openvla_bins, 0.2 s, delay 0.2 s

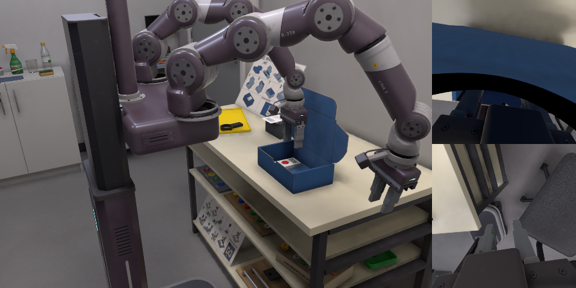R 391 137 895, -5 82 57, 37 54 -75, 30. L 265 -11 1308, 6 92 39, 37 35 -86, 60. Base. Camera 635, -4 -92 -39

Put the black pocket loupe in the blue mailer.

128 128 128 128 128 128 82 111 115 158 128 128 128 162 128 128 128
